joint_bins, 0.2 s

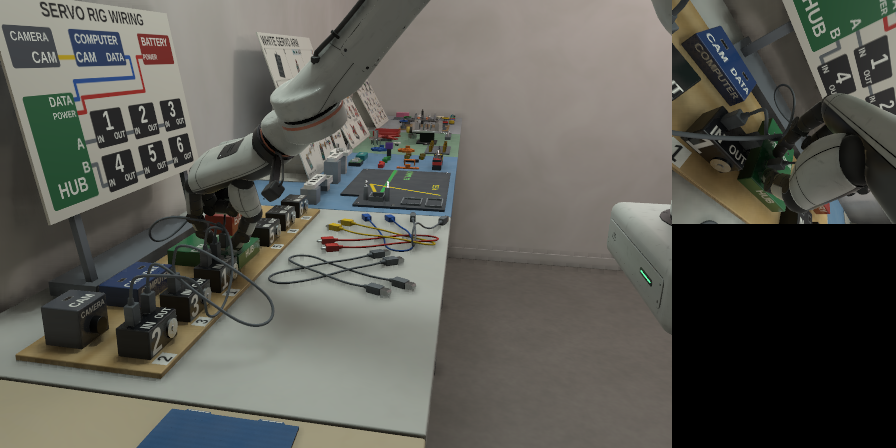R joints -5 39 102 -114 31 85, 764 -60 61, 12 -48 -87, 99 0 13, 1, tips 33 52 174, 32 96 180, 8 53 98, -14 52 85, -30 52 79. Torso joints 584. Base. Camera 396 795 344, 21 -94 -28, -98 -22 1

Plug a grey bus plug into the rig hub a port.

128 128 128 128 128 128 31 127 132 128 128 128 128 128 128 128 128 128 128 128 128 128 128 128 128 128
